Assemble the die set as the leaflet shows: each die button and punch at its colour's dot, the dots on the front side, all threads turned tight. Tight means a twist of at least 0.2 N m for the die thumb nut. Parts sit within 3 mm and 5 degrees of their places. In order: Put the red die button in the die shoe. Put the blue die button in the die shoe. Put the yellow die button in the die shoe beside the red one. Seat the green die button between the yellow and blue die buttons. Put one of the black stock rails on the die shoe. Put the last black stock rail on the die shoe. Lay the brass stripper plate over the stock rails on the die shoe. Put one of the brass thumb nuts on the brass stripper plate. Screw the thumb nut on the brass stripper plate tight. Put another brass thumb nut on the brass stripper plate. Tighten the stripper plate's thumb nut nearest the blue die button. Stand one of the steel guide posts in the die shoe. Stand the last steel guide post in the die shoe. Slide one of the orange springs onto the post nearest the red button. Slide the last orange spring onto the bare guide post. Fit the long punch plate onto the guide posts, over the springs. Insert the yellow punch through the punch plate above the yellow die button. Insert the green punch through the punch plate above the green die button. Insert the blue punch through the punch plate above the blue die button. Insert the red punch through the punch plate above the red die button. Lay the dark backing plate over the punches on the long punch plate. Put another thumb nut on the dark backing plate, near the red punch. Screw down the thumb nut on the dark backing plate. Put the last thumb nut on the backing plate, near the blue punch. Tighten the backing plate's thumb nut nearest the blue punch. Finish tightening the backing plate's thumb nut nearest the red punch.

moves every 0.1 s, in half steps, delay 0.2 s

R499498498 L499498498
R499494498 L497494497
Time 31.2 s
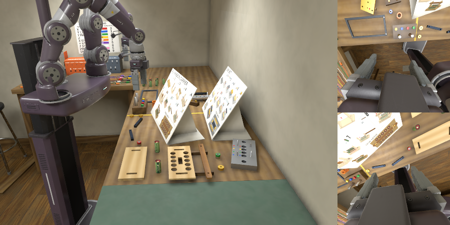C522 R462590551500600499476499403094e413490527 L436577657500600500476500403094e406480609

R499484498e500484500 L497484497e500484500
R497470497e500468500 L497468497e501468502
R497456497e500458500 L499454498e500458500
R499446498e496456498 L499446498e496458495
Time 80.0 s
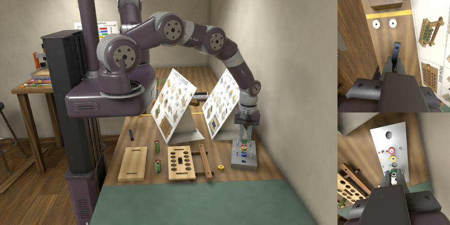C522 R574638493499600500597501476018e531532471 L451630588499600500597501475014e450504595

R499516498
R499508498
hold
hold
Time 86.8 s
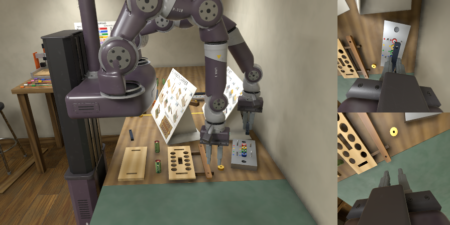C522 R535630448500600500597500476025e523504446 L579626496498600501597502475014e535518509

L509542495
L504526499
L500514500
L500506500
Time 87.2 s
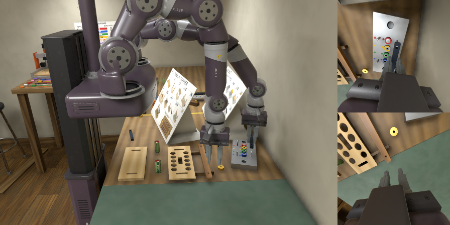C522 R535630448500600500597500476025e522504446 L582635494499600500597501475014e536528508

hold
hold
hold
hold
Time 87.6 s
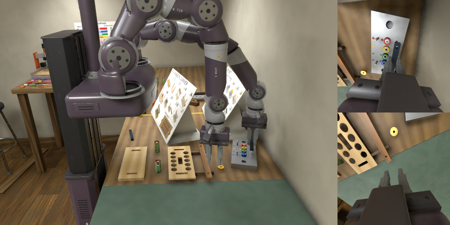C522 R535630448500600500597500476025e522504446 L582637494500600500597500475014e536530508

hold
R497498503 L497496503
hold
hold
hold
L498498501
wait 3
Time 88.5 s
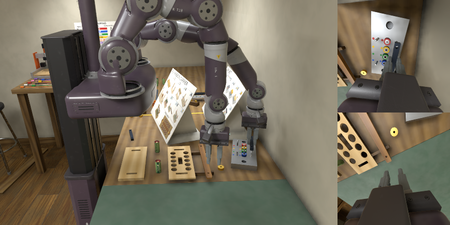C522 R535630448500600500597500476025e522504447 L582637495500600500597500475014e536530508

L498500501
L498504501499500498500
L498506501
L498508501
L498508501
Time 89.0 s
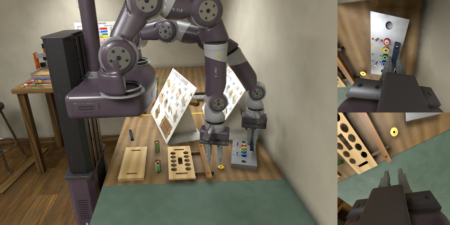C522 R535630448500600500597500476025e522504447 L583638495500600500597500475014e536531508

L498508501
L496508501
L497508500
L497508500
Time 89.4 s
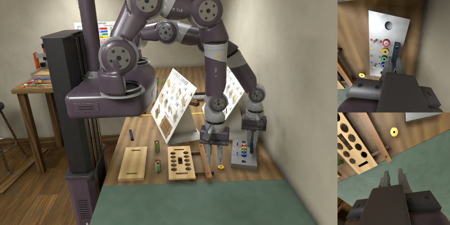C522 R535630448500600500597500476025e522504447 L583640495500600500597500475014e536533508

L498510501
L498510501
L498508501
L497508500
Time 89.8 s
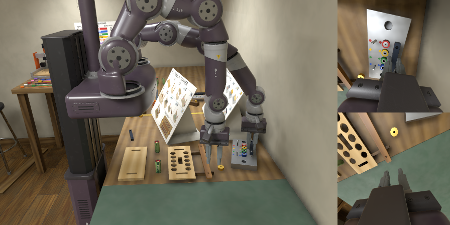C522 R535630448500600500597500476025e522504447 L583643495500600500597500475014e536536509

L497508500
L497508500
L497508503
L497504503
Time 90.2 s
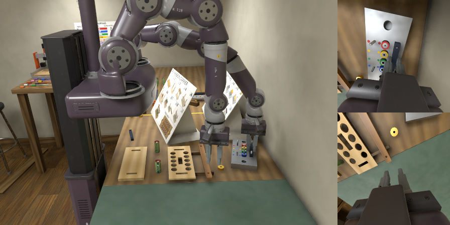C522 R535630448500600500597500476025e522504447 L583646495500600500597500475014e536539508

hold
R498498501
hold
L497500500499498498510
L500500500499498498504
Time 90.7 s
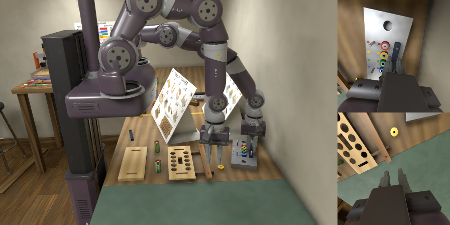C522 R535630448500600500597500476025e522504447 L583646495500600500597500475014e536539509

L494498502501500502500
L497474500
L496450501
L491426508
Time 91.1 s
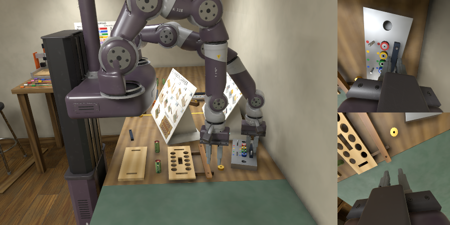C522 R535630448500600500597500476025e522504447 L583644495501600500597499476018e536537508

L480410517
L458416534
L439424555
L426432571
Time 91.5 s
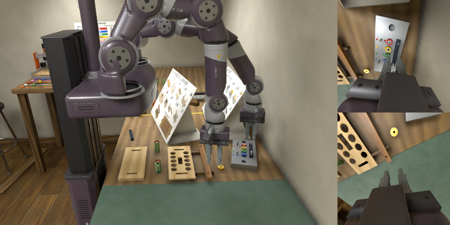C522 R535630448500600500597500476025e522504447 L578628498501600499597499475018e535517510

L421436580
L422438588
L424440591
L430442594
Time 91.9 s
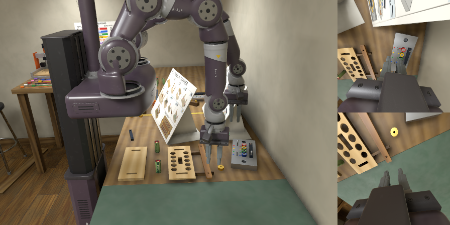C522 R535630448500600500597500476025e522504447 L563615515502600499597498476018e529497520

L434446599
L437454606
L442466612
L449476617
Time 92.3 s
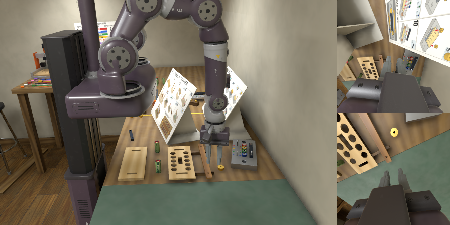C522 R535630448500600500597500476025e522504447 L549604536502600499597498475018e520483534

L457486621
L465498625
L472506627
L479512629
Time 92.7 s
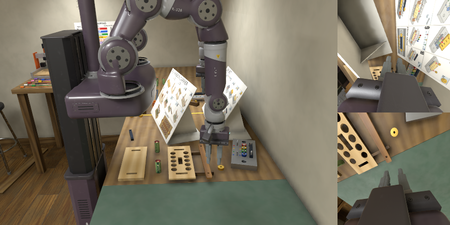C522 R535630449500600500597500476025e522504447 L540601561501600499597499475018e513480551

L490514630
L497518629
L505520628
L511522626
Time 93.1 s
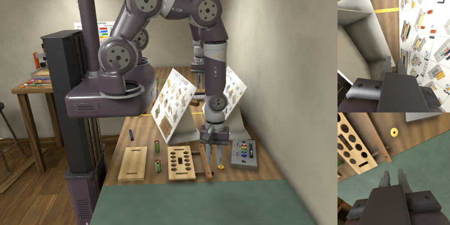C522 R535630449500600500597500476025e522504447 L538604588501600499597499475018e510486569

L515524619
L518524607
L517520587
L515514563
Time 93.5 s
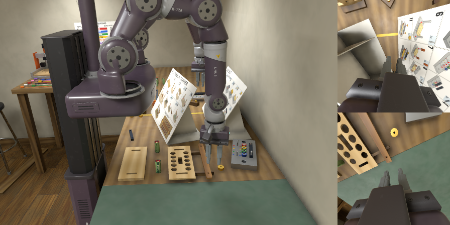C522 R535630449500600500597500476025e522504447 L541609614500600499597500476018e510499582

L510508541
L504502520
hold
hold
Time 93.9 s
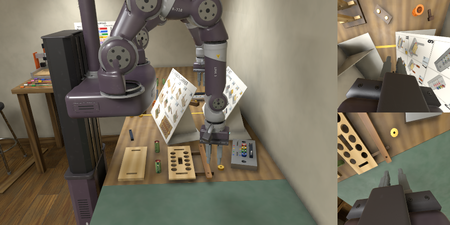C522 R535630449500600500597500476025e522504446 L544611623500600499597500476018e510506586

hold
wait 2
L499498496
hold
hold
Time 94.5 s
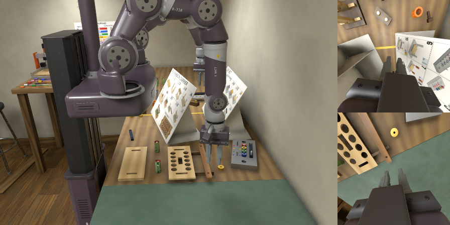C522 R535630449500600500597500476025e522504447 L544611624500600500597500476018e510506586

hold
B498502499
B494507497
B488513495
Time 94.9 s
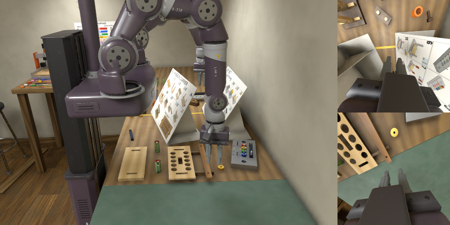C522 R535630449500600500597500476025e522504447 L544611623500600500597500476018e510506586

B481520493
B474527490
B469533488
B465537486
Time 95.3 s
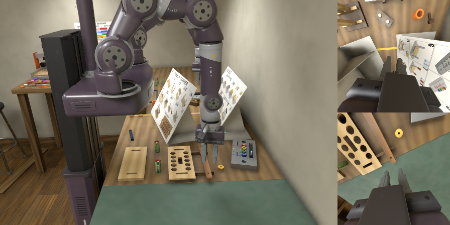C522 R528630453500600501597500474025e513504453 L540611627500600500597500474018e504506593

B461542484
B458546483
B455549482
B453550481
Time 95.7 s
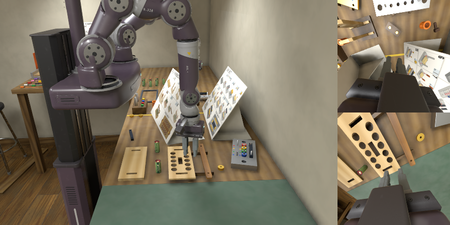C522 R511630466500600500595500470025e496504468 L530611640500600500595500470018e493506608

B452552481
B453551481
B453551481
B454549482
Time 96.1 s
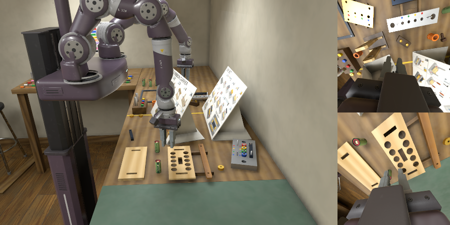C522 R489630485501600500594500465025e474504486 L518611657500600500593500464018e480506627

B457546483
B461542484
B466537486
B470533488
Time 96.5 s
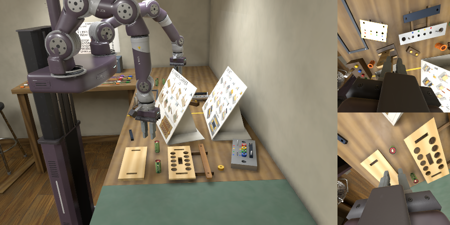C522 R472630501500600500592500461025e460504500 L510611672500600500592500460018e471506640

B475527490
B481520493
B487513495
B494506497
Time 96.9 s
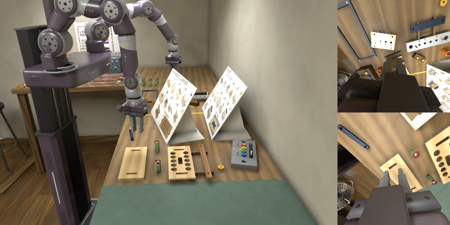C522 R458630515501600500590499457025e445504516 L502611684500600500590500456018e462506655

hold
hold
hold
hold
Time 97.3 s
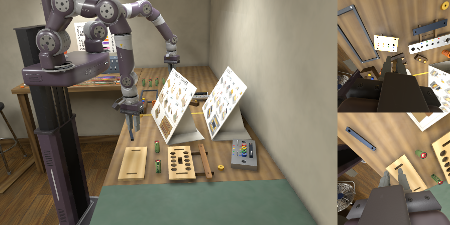C522 R456630517501600500590499456025e443504517 L501611686500600500590500456018e461506656

hold
hold
hold
hold
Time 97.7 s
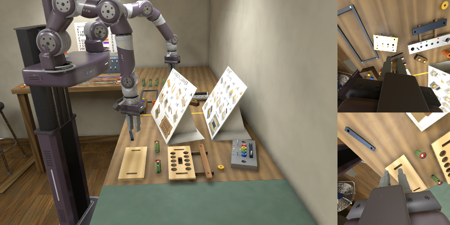C522 R456630517500600500590500456025e444504517 L502611686500600500590500456018e461506657

hold
R491498518500488500503 L494502499500512500508
R483498542500476500509 L491510502500528500534
R475498570500460500500 L487518506500546500500
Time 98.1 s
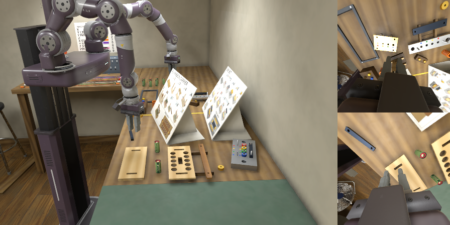C522 R456630517500600500590500456025e444504517 L502611686500600500590500456018e461506656

R471500591500448500511 L484524506500560500529
R470500599500442500500 L482526507500570500500
R468504599500440500500 L481528505502576499514
R472516583500450500500 L481530505502576499500
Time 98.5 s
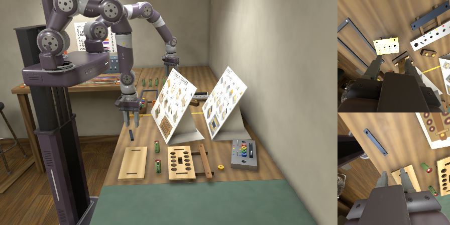C522 R451630533500600500599500487036e441504534 L499616687500600500567500425081e461510658

R479530559500464500500 L481530505500576500500
R485546533500478500500 L481528505500576500500
R491556515500490500500 L481528505500574500500
R495548504502496499500 L484530506502566499500
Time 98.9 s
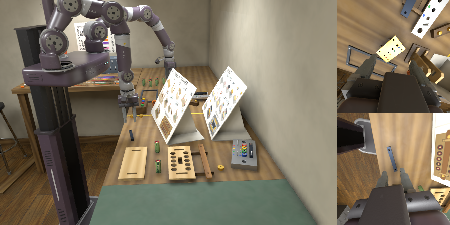C522 R446635550500600500598500520036e439510547 L496623689500600500516500401094e460514661

R497534500 L485534504502556499500
R497520500 L488544502500540500500
R497512500 L490554500500524500500
L494550499500512500500
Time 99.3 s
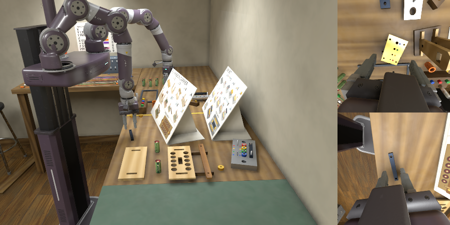C522 R446645551500600500597500523036e440518548 L493631690500600500470500405094e460520663

L496534498502504499500
L497518497502502499500
L497510497
hold
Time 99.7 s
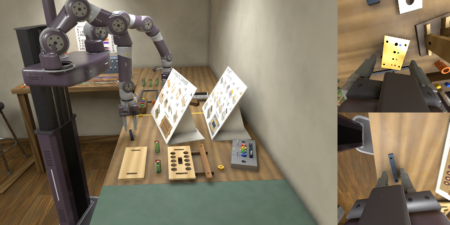C522 R446646551500600500597500523036e441519548 L492640690500600500462500407094e460528663

hold
L497498500
hold
hold
hold
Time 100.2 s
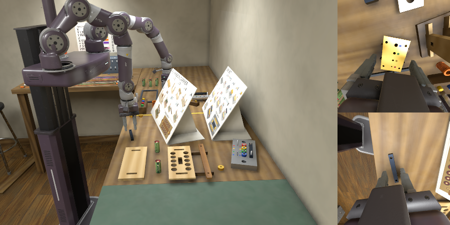C522 R446646551500600500597500523036e441519548 L492642690500600500462500408094e460529663

R497500497
hold
R497498497
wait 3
R499514496500498500494 L499516498500500500496
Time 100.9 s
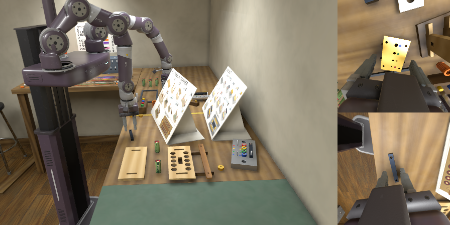C522 R446646551500600500597500523036e441519548 L492642690500600500462500408094e460529663

R501528494e518528506 L499532498
R499532496 L499534498
R499526496499500498500 L499522498
R499516498 L497510497
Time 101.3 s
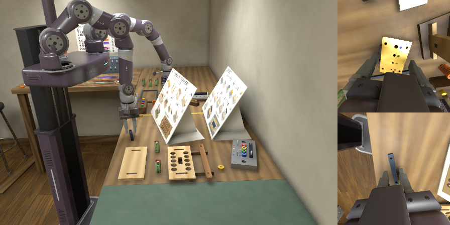C522 R446650550500600500597500524030e442522548 L492646690500600500462500408090e460533663

R496508498 L496502498502500499472
R497504500
R499502498500500500476
R499500498 L499498498
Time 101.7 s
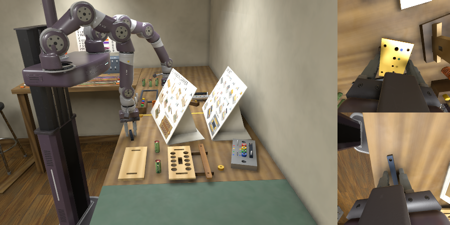C522 R446653550500600500597500524030e443526549 L492649690500600500462500408074e460536663

hold
hold
hold
hold
hold
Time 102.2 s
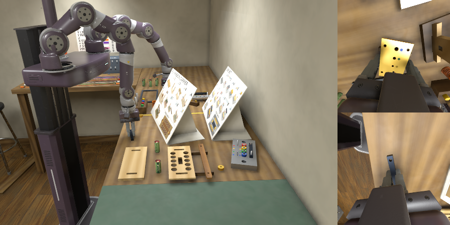C522 R446654550500600499597500524013e443526549 L492649690500600500462500408074e460536663

hold
L499494498
L499478498
R499496498 L499452498
R496484498 L503416497
R496466498 L508390494
R496444498 L520376486
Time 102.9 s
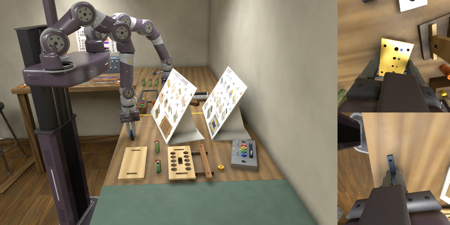C522 R446652550500600499597500524013e443525549 L493640690500600501462501408074e460527663

R497428497 L529376481
R499424498 L532388482
R499430498 L529404484
R497446500 L521430488
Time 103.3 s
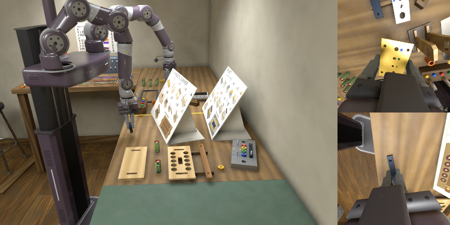C522 R446639550501600500597499524013e441512548 L498616687500600501462501408074e460508658

R497462500 L514448491
R496480498 L506470495
hold
hold
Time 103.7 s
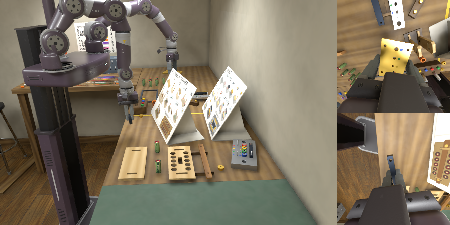C522 R446630550500600499597500524013e440503547 L502606685500600500462500408074e460502655

hold
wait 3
L495492497
hold
hold
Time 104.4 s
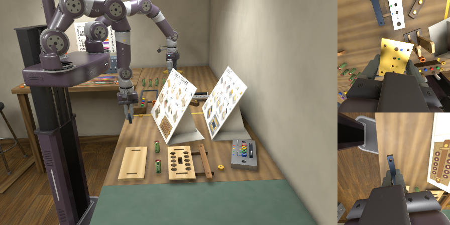C522 R446630550500600499597500524013e440503547 L502606685500600500462500408074e460502655

hold
B502499501
B507494503
B514488506
B521481508
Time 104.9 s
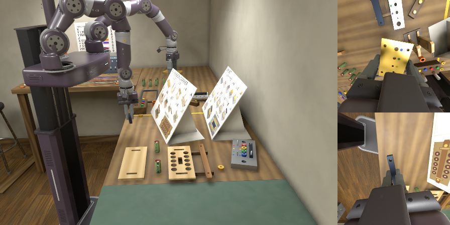C522 R447630550500600499597500524013e441503546 L502606685500600500462500407074e461502654

B529475511
L502494493 B535470514
B541466516
B545462518
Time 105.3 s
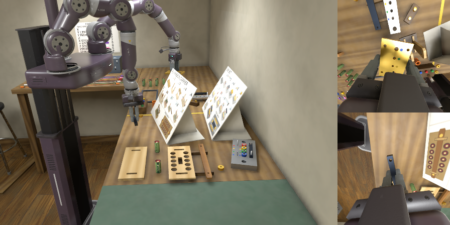C522 R457630539500600499596500527013e451503536 L508605676500600500465500406074e467501644

B549459519
B552456520
B553456521
B553455521
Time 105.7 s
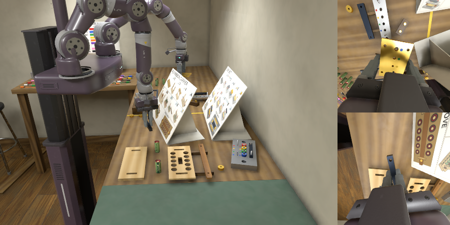C522 R476630523500600499595500533013e470503520 L519606663500600500470500404074e480502629

B552456521
B550458520
B547461519
B543465517
